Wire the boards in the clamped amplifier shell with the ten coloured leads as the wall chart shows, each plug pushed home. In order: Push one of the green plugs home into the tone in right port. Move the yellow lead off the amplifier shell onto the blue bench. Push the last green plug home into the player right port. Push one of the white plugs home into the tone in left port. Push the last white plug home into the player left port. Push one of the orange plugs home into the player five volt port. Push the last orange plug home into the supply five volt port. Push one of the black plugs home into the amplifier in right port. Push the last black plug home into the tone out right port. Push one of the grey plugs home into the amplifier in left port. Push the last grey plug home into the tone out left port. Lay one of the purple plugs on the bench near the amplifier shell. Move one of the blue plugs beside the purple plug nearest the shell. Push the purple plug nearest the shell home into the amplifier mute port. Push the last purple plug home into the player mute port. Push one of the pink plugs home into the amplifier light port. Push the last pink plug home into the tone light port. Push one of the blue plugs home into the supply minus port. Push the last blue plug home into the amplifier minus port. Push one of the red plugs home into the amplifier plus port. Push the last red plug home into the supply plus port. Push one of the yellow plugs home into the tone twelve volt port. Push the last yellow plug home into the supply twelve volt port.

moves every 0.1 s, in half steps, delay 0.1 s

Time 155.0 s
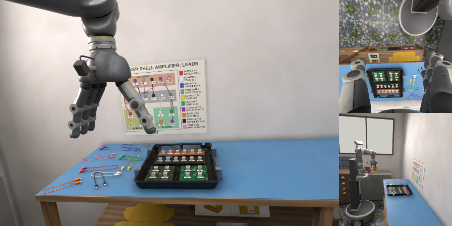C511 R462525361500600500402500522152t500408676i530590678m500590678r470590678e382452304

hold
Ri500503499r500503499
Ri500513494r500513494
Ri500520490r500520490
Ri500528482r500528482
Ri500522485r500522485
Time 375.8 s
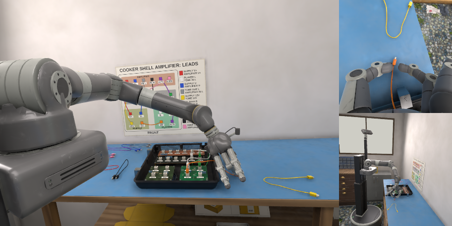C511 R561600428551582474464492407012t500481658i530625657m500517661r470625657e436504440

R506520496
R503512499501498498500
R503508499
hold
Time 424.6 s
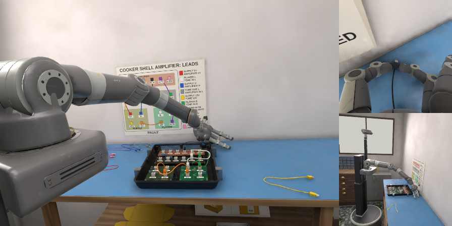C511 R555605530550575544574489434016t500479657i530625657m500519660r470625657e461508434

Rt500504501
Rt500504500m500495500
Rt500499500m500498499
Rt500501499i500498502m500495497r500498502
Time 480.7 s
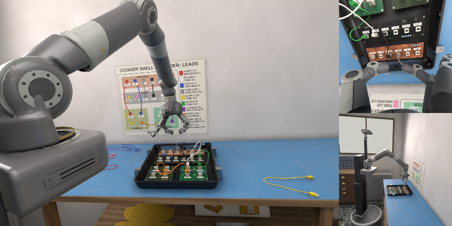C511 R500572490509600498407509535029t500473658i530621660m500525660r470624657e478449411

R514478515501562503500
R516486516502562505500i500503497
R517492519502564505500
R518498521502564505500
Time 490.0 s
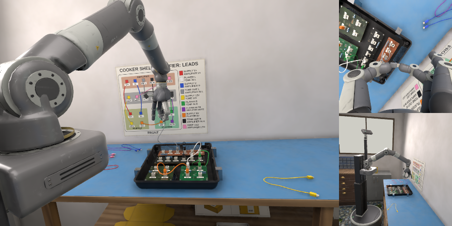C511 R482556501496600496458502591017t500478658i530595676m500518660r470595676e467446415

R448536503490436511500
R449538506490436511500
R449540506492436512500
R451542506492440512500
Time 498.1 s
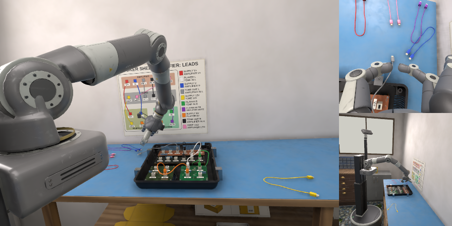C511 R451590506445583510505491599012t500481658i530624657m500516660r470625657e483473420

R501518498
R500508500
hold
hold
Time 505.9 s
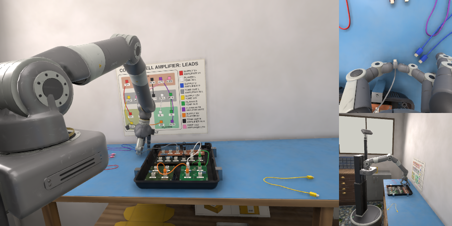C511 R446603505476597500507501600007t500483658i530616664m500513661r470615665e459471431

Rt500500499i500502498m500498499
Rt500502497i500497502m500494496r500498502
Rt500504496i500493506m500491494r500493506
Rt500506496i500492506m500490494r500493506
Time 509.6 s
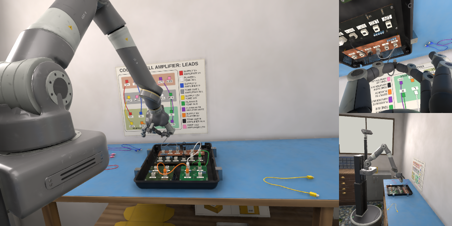C511 R481571485506584554409482538004t500484658i530595676m500511661r470595676e443430410

R559532472502444505500
R548544477502454505500
R536552483501468504500
R525554488501482503500
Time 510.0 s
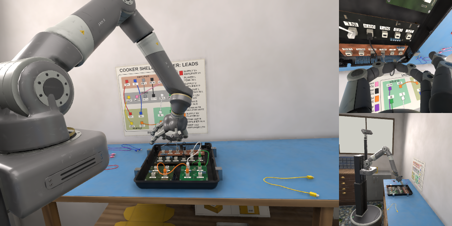C511 R494578477475582552403477490004t500484658i530595676m500511661r470595676e462441413

R515550495502492501500
R505544498
R503534499m500482489r500499500
R503522499
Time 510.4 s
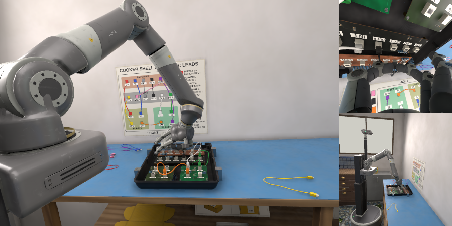C511 R498589476469581549405476481004t500484658i530595676m500511661r470595676e470451417

R501510498
R500504500
hold
hold
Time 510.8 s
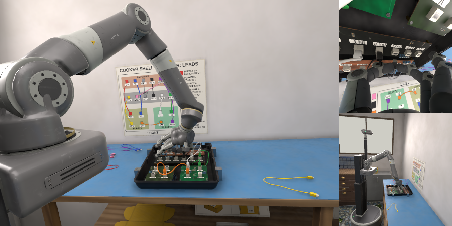C511 R498592475470581550405476481004t500484658i530595676m500511661r470594677e471453418

hold
R500506500
R500514500499498502500
R500516500
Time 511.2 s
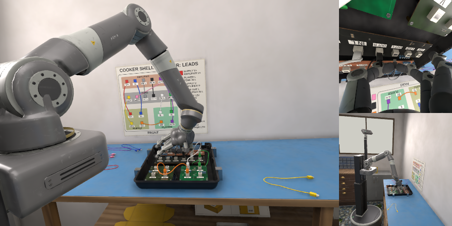C511 R498593475470581549405476481004t500484658i530595676m500511661r470594676e471453418

R500514500
R499504496494494494500
R499496491487488489500
R498494493484484486500
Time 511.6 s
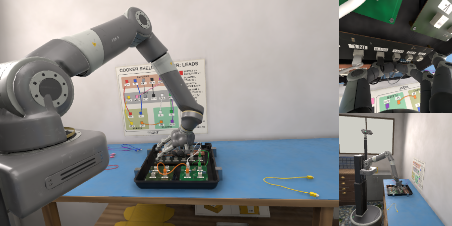C511 R498596475470584545405478478004t500484659i530595676m500511661r470594676e470455419

R500494494484484484500
R501494492484484484500
R501496492484482484500
R501496492485482482500
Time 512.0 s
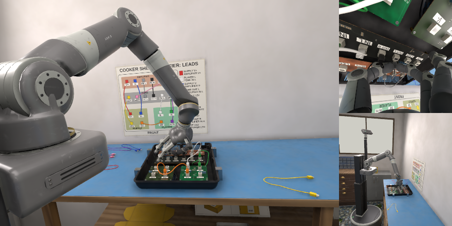C511 R498595473475591532406486468004t500484659i530595676m500511661r470594676e462454423

R501498492487484483500
R499498496491490488500
hold
hold
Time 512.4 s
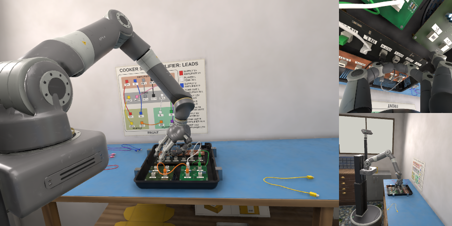C511 R498594472482596522409492459004t500484658i530595676m500511661r470594676e453454426

hold
hold
R500494500498500499500
R501488503494504498500
R499482502497520497500
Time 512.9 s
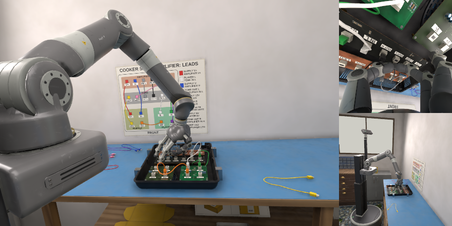C511 R498594472482596522409492459004t500484658i530595676m500511661r470594676e452454426

R498480499499536497500
R496486494499544497500
R494494492499546496500
R494502487501546498500
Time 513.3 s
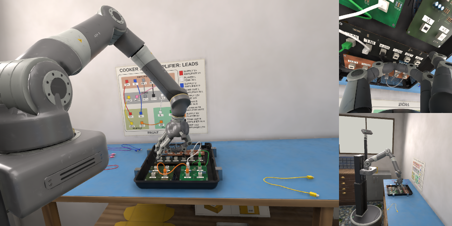C511 R498590472489597523402493482004t500484658i530595676m500511661r470594676e447450425

R493502485501542498500
R498502489499524497500
hold
R500502500500500500500
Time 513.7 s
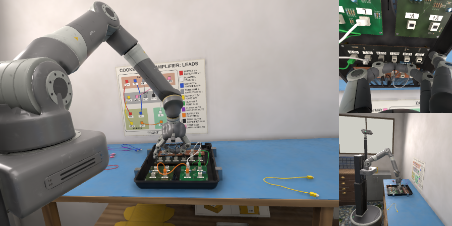C511 R497591469498597525401495511004t500484658i530595676m500511661r470594676e442447424

R500500500
hold
hold
R499506502
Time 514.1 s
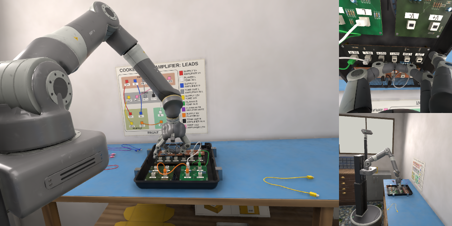C511 R497591469498597525401495511004t500484658i530595676m500511661r470594676e442447424

R499508502
R502508501501502498500
R502508501
R498508499500500500500
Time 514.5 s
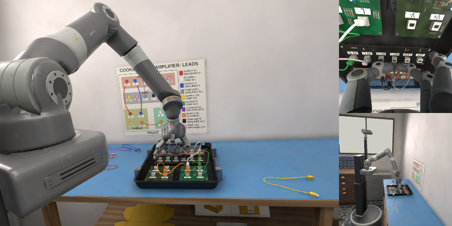C511 R497592469499597525401496512004t500484658i530595676m500511661r470594676e442448425

R499508502
hold
R500504500
R500504500
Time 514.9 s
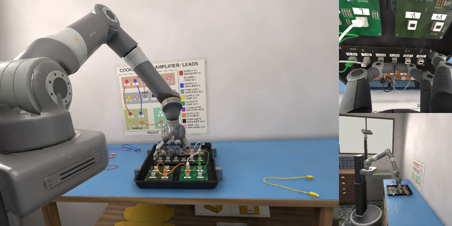C511 R497593469499597525401496512004t500484658i530595676m500511661r470594676e442449425

hold
hold
R501504503489500502500
R501504503477500500500
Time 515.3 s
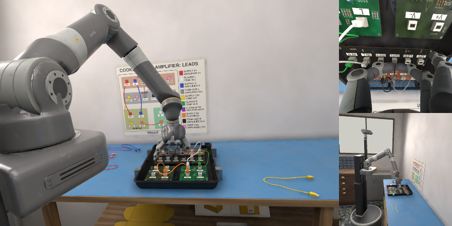C511 R497593469499597525401496512004t500484658i530595676m500511661r470594676e442449425

R499506502473500499500
R500506500472500501500
R501508498478500501500
R501508498483500500500
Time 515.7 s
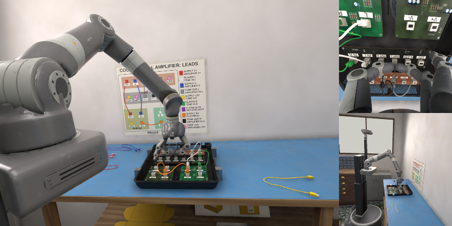C511 R497593470499600508401498513004t500484658i530595676m500511661r470594676e436456430

R501508498
hold
hold
R501510496t500516490i500501500m500475483r500501499
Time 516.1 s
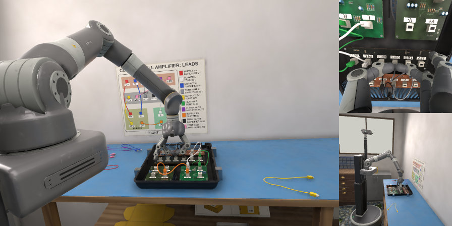C511 R497593470499600501401499513004t500484658i530595676m500512661r470594676e434459431

R502514494t500517489m500473481r500501500
R502516494i500500501
R502518494t500518489
R501520496r500499500
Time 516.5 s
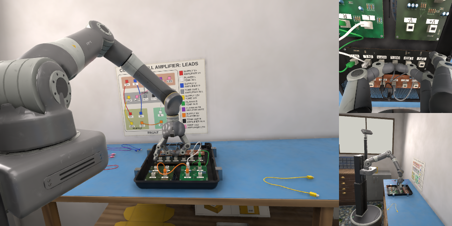C511 R497594469499600501401499513004t500484658i530596676m500512660r470595676e434459431

R499522496m500472481
hold
hold
R501508498499500502500
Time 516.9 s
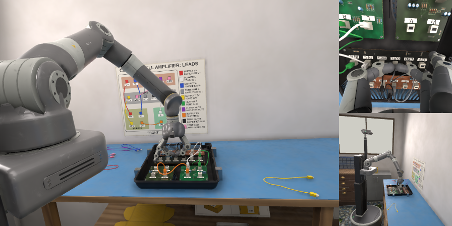C511 R497595469500600501401500513004t500484658i530595677m500512661r470594676e434460432

R500498500t500517489r500501500
R500498500499500502500t500513492i500507496m500479486r500508496
R501498498t500504497i500520488m500493494r500520489
Rt500497499i500520488m500504498r500522487
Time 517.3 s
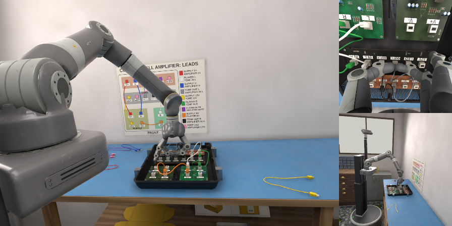C511 R497595469500600501401500513004t500484658i530596676m500512661r470596676e433459431

Rt500496500i500516490m500506499r500521486
Rt500496500i500514490m500506499r500514489
Rt500496500i500510492m500504500
Ri500507494m500501500
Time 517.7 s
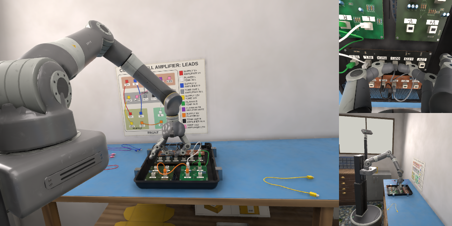C511 R497594469500600501401499513010t500483658i530618663m500516660r470621660e434459431

R500500500t500497501
R501494503499500502500
R502488507499500504500
R504490508499500504500
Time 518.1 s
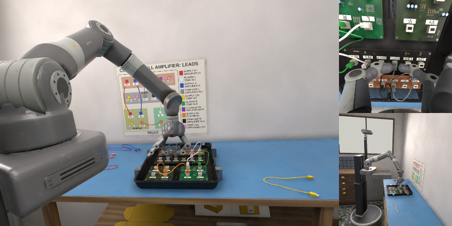C511 R497594469499600501401499513013t500481657i530624657m500517660r470625657e434459431

R502494507499498504500t500500501
Rt500501500
hold
hold
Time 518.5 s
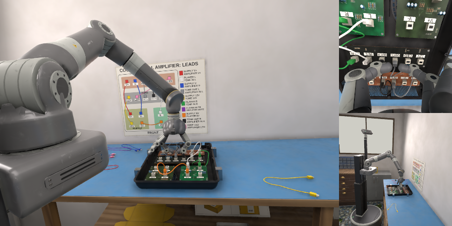C511 R497592471497600500401497512014t500480658i530625657m500517660r470625657e435459431

Rt500505499m500495500
hold
Rt500505500
Rt500504500m500495500
Rt500503500m500495500
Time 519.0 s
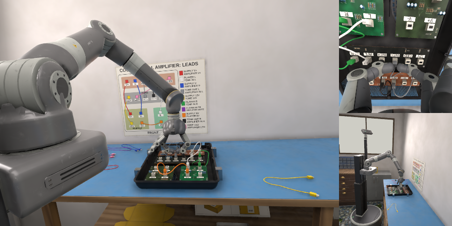C511 R497592471497600500401497512006t500484658i530625657m500513660r470625657e435459431

Rt500504500m500495500
Rt500504500m500495500
Rt500504500m500495500
Rt500504500m500495500
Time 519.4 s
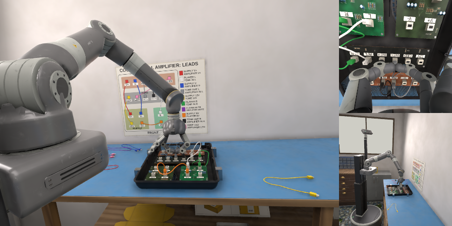C511 R497592471497600500401497512000t500488658i530625657m500508660r470625657e435459431

Rt500505499m500495499
Rt500504497i500499501m500494496r500499501
Rt500510493i500494505m500483489r500494505
Rt500516488i500493506m500475481r500493506
Rt500517487i500492506m500473479r500492506
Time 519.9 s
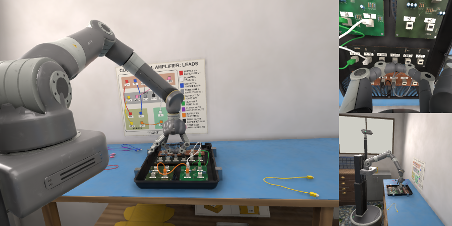C511 R497592471497600500401497512000t500489659i530623658m500507661r470623658e435459431

R500502500t500517488i500492506m500473480r500492506
R500506500i500492506r500492506
R500508500i500492505r500492505
R500512500i500492505r500492505
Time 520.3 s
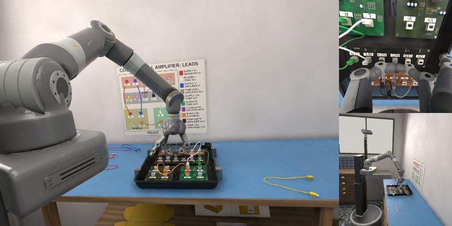C511 R497592471497600500401497512000t500489658i530615665m500507660r470615665e435459431

R498514499i500492505r500492505
R498514499i500492505r500492505
R498516499i500492505r500492505
R498518499499500502500i500493504r500492504
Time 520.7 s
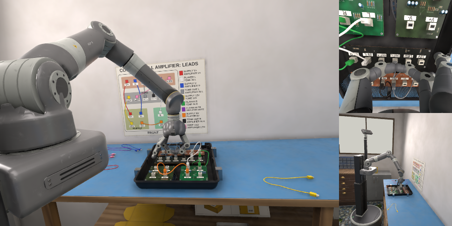C511 R497593471497600500401497512000t500489658i530604672m500507660r470604672e435460432

R498518499r500494503
Rr500496502
Rr500497501
hold
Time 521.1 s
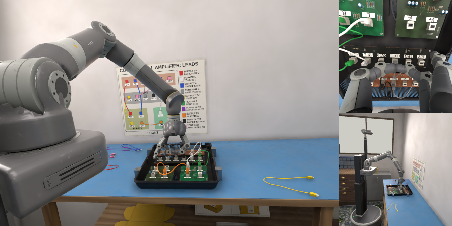C511 R497593471497600501401497512000t500490657i530598676m500507660r470595676e436460432

Ri500499500
hold
Ri500499500
R498514499t500515490i500501499m500475483r500502499
R498504499t500508494i500511494m500485490r500512494
R500498500500500500500t500497499i500523486m500501498r500520489
Rt500492500i500521486m500510500r500523486
R501500498t500494501i500516489m500509501r500519487
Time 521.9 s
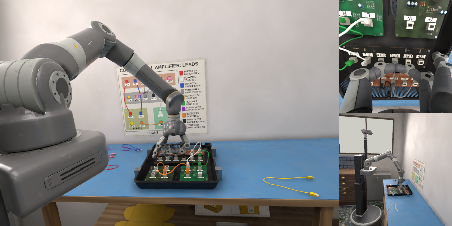C511 R497593471497600501401497512000t500488657i530606671m500507659r470604671e435460431

R501494498t500485501i500510492m500517501r500513490
R499484497t500484501
R498472493501500498500t500489501m500509500
R497458490499500496500t500496500i500503498m500503500
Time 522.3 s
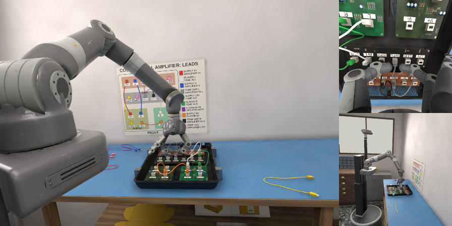C511 R497591470497600501401497512022t500476658i530623659m500522660r470624658e435458431

R490444492499500491500
R478436501500502487500i500502498
R460436511505504487500t500501500
R442444526507506492500
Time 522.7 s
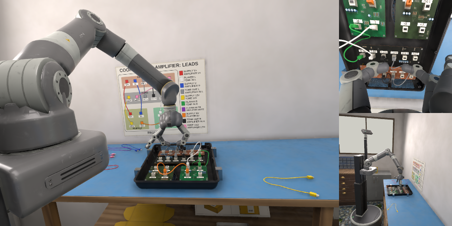C511 R495580469503600501401503513030t500472658i530624657m500525660r470625657e427450426

R424458541510506501500
R411472554514506507500
R403480559519506513500
R398486562521504514500
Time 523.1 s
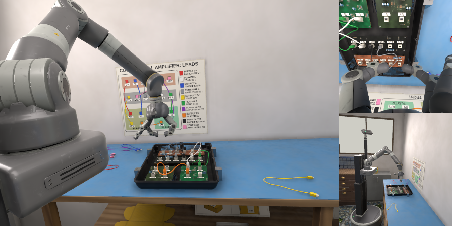C511 R479570478504599510402502518029t500473658i530625657m500525660r470625657e415442420

R400494562521502512500
R398502562525502509500
R398510562527500503500
R397516559526498499500
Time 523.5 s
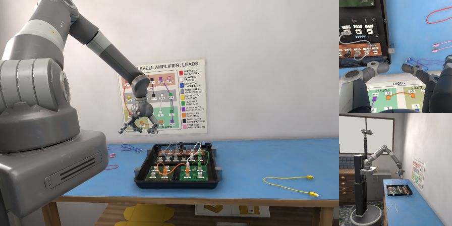C511 R456568492496596526403491520029t500473658i530625657m500525660r470625657e410438415

R396520561525498494500
R396522561523496489500
R396522561519496488500
R395522563517498487500
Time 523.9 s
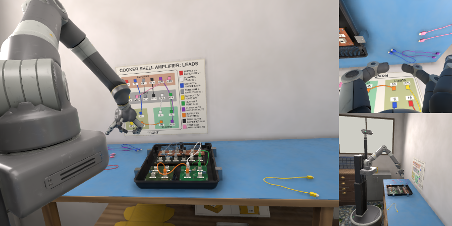C511 R432572506500590543402491517029t500473658i530625657m500525660r470625657e401440414

R396524565513502488500
R399522564507506492500
R405520558501508496500
R416522553497508501500
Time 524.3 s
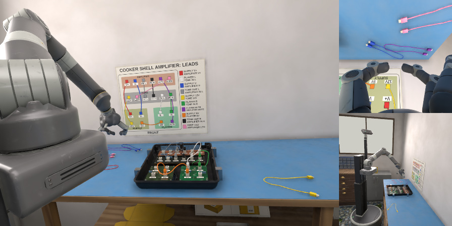C511 R410577520507586550402498518029t500473658i530625657m500525660r470625657e382453414

R421528551495508507500
R423532551494510511500
R428538547492508512500
R437542541493506513500
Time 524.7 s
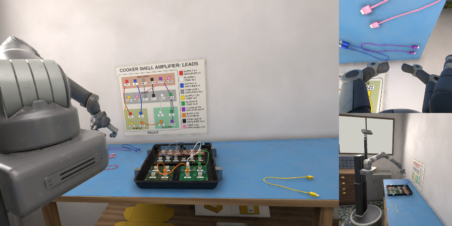C511 R391583532507589546403495525029t500473658i530625657m500525660r470625657e371473415

R449540535495504513500
R458534528496504511500
R469528521497502509500
R483520513497500508500
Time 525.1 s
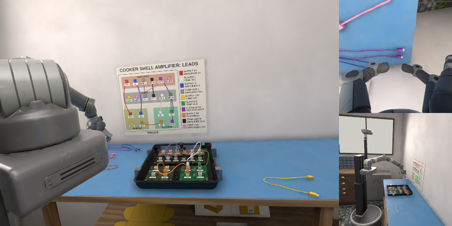C511 R380591539503591541405489530029t500473658i530625657m500525660r470625657e374487421

R494512506
R499506504
R499502502502500501500
R500500500
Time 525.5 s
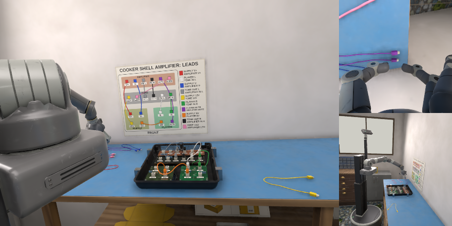C511 R376595541499592539406486531029t500473658i530625657m500525660r470625657e376492424

hold
hold
R500504500
R498512499500498500500
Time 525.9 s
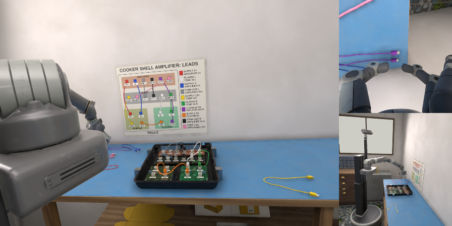C511 R376595541499592540406486530029t500473658i530625657m500525660r470625657e376491423

R496520499500496500500
R496526501500494500500
R496530501500494500500
R496528499500494500500
